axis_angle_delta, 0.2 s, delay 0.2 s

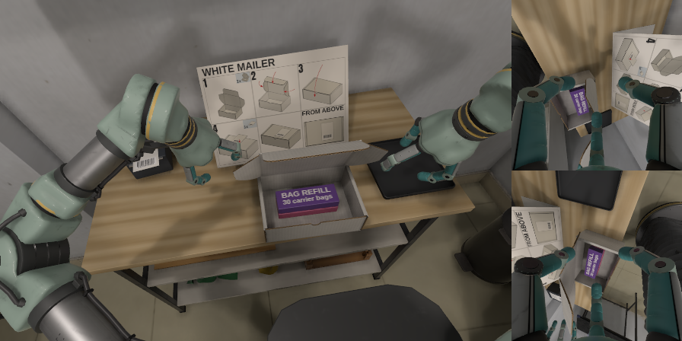R 427 -181 230, 31 17 -93, -91 35 -24, 71, tips 0 -43 147, 38 22 147, -38 22 146. L 510 204 235, 34 -20 -92, 89 40 24, 70, tips 0 43 146, 37 -22 147, -37 -21 147. Base. Camera 118 131 695, 60 -2 -80, -14 -99 -8

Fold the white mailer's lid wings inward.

right position: 4.1 -0.3 -7.8; rotation: 0.46 -0.58 -0.67 11.7; gripper: 7.1; thumb: 0.0 -0.1 0.0; index: 0.1 0.1 -0.1; middle: 0.0 0.0 0.0
left position: -2.6 -2.9 -8.2; rotation: -0.44 -0.89 0.12 6.0; gripper: 7.0; thumb: 0.0 0.0 0.0; index: 0.0 0.0 0.0; middle: 0.0 0.0 0.0
base: 0.0 0.0 0.0
